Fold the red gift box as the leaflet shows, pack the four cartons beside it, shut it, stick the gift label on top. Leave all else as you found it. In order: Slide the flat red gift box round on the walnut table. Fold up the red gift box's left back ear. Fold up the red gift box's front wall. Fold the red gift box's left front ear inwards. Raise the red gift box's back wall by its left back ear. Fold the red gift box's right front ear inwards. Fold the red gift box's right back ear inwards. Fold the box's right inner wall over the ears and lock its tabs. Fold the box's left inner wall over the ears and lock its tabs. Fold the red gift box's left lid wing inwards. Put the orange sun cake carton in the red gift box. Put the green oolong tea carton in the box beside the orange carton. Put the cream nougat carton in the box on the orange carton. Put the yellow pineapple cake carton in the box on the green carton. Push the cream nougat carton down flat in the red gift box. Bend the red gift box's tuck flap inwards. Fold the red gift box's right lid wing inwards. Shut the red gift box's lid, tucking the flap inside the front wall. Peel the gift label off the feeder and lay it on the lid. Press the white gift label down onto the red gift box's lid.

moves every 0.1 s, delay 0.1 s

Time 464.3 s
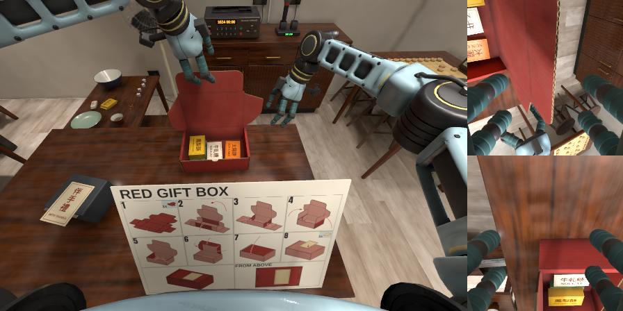C552 R539600376469595497507500400074t518455631i519545631m481545631r481455631e581544305 L483554367522584550494450586062t519539631i519461631m481461631r481539631e413518291 E500553

hold
L500507503t500495500i500505500m500505500r500495500
L499515507
L499521511t500495500m500505500r500495500
L499523513t500495500i500505500m500505500r500495500
L499524513t500495500i500505500m500505500r500495500
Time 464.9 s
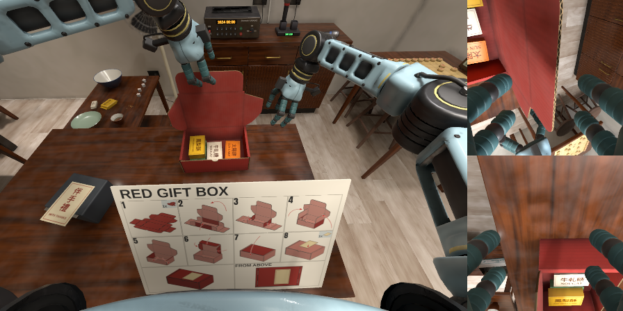C552 R539600376469595497507500400074t518455631i519545631m481545631r481455631e581544305 L483559370522584550494450586052t519534631i519465631m481465631r481534631e414521293 E500553

L499523512t500495500i500505500m500505500r500495500
L499517508t500495500i500505500m500505500r500495500
Lt500495500i500505500m500505500r500495500
Lt500495500i500506500m500505500r500495500
Lt500495500i500506500m500505500r500495500
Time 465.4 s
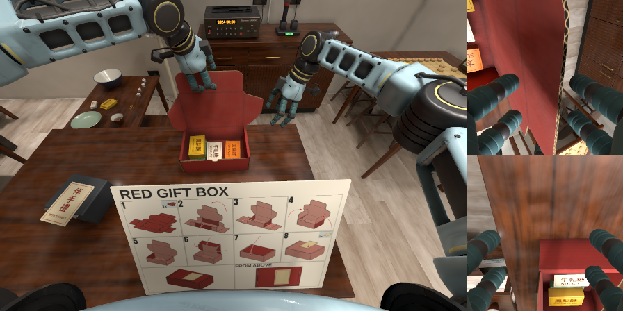C552 R539600376469595497507500400074t518455631i519545631m481545631r481455631e581544305 L483566374522584550494450586038t519527631i519472631m481472631r481528631e414524295 E500553

Lt500495500i500506500m500505500r500495500
Lt500495500i500506500m500505500r500495500
Lt500495500i500506500m500505500r500495500
Lt500495500i500506500m500505500r500495500
Lt500495500i500506500m500505500r500495500
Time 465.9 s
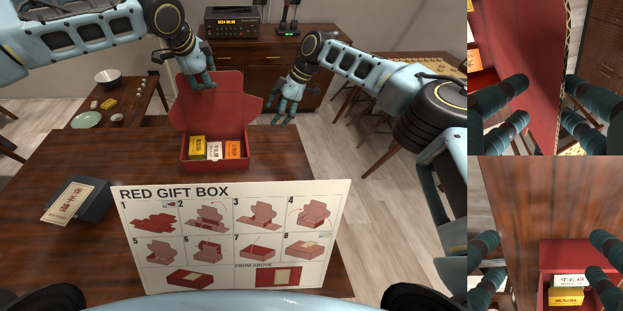C552 R539600376469595497507500400074t518455631i519545631m481545631r481455631e581544305 L483566374522584550494450586022t519519631i519480631m481479631r481521631e414524295 E500553

Lt500495500i500506500m500505500r500495500
Lt500495500i500506500m500505500r500495500
Lt500495500i500506500m500505500r500495500
Lt500495500i500506500m500505500r500495500
Lt500495500i500503500m500505500r500495500
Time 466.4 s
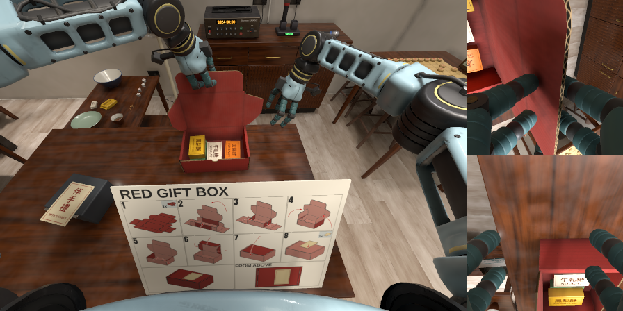C552 R539600376469595497507500400074t518455631i519545631m481545631r481455631e581544305 L483566374522584550494450586007t519512631i519488632m481486631r481514631e414524295 E500553

Lt500495500i500501499m500505500r500500499
Lt500495500m500505500r500500499
Lt500500499m500505500
Lt500499500i500502499r500499500
Lt500494497i500512496m500508496r500490497
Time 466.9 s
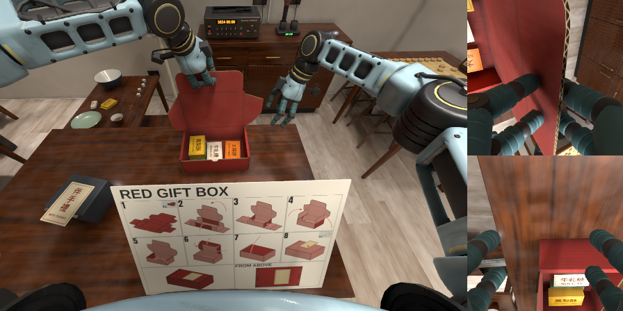C552 R539600376469595497507500400074t518455631i519545631m481545631r481455631e581544305 L483566374522584550494450586004t519508631i519488632m481492631r481514631e414524295 E500553

Lt500487494i500520491m500516491r500482492
Lt500483491i500525487m500521487r500476488
hold
Lt500485492r500479489
hold
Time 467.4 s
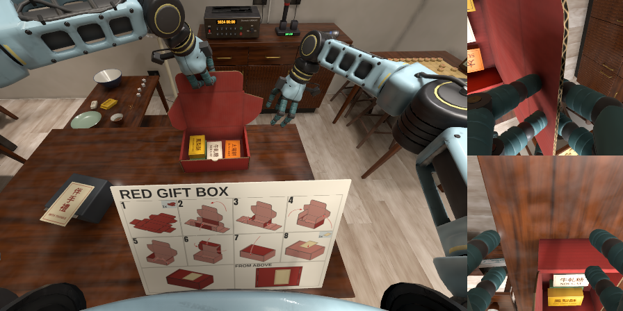C552 R539600376469595497507500400074t518455631i519545631m481545631r481455631e581544305 L483566374522584550494450587000t519505630i519490631m481495630r481510630e414524295 E500553

hold
hold
L500497499
Le503496500
hold
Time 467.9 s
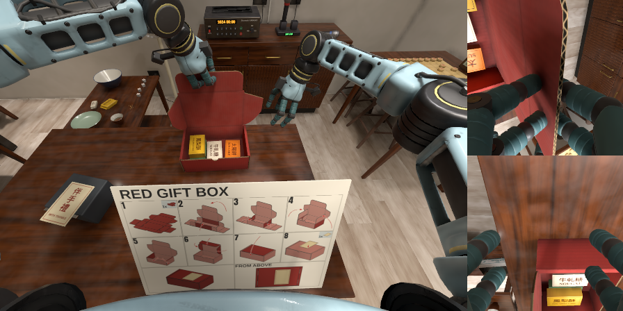C552 R539600376469595497507500400074t518455631i519545631m481545631r481455631e581544305 L483566374522584550494450587000t519505630i519490631m481495630r481510630e414524295 E500553

hold
L500499498
hold
hold
L500503484511500501500
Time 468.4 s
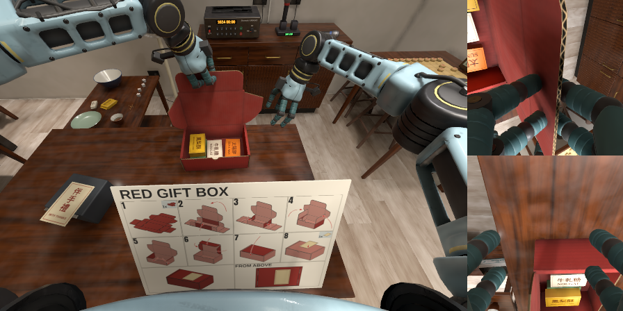C552 R539600376469595497507500400074t518455631i519545631m481545631r481455631e581544305 L483566374522584550494450587000t519505630i519490631m481495630r481510630e415523294 E500553

L500508470522500502500
L500515462534500503500m500518489
L501520464538500502500
L503518474530501501500
Lm500516491
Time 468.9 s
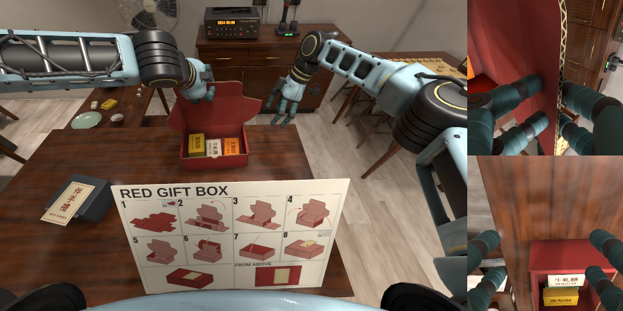C552 R539600376469595498507500400074t518455631i519545631m481545631r481455631e581544306 L483570364518559579496421561000t519506630i519491630m481497629r481511630e405523289 E500553

hold
L502506500502501500500i500521489m500515492r500478488
hold
hold
hold
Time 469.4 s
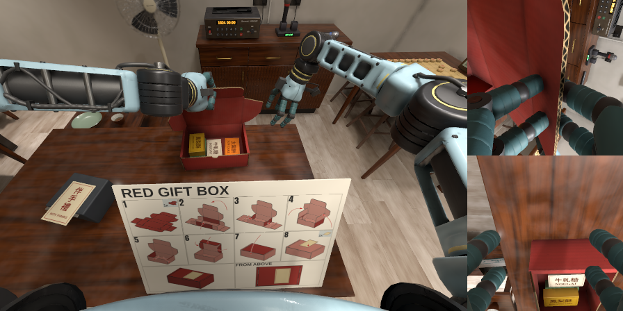C552 R539600376469595498507500400074t518455631i519545631m481545631r481455631e581544306 L484570363519554582496417555000t519506630i519492630m481497629r481511630e404524289 E500553

R486500497 Lt500477486i500531480m500526483r500468478
R472500493 Lt500470478i500539468m500534471r500459466
R467500484500501500500 Li500540467m500535470r500459465
R471500475 Lt499470477m500534471
R482500467e524491491 Li500538468m500534472
R489500462e528490489
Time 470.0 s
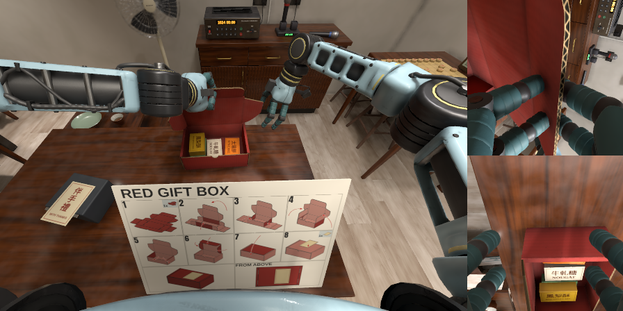C552 R529600371470595498506500400074t518455631i519545631m481545631r481455631e584543304 L484571363520554582496417555000t519506630i519493629m481498628r481510630e404524289 E500553

R489500462500500499500e523490490
R484501463500500498500e513490494
R475501471500499495500r500504501
R470503479500499492500r500506501
R475510490500499491500r500507501
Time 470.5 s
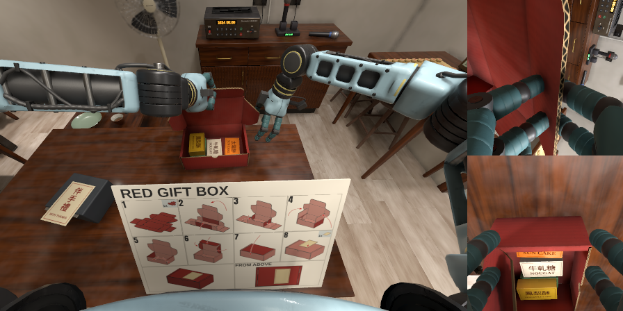C552 R523601358473596499505501400074t518455631i519545631m481545631r481450630e588538302 L483571363520554582496417555000t519506630i519493629m481498628r481510630e404524288 E500553

R483519498500499491500r500507501
R493525503500499493500r500507501
R498527505500499494500
R499524504 Li500538469m500533473r500459464
R500519502r500501500
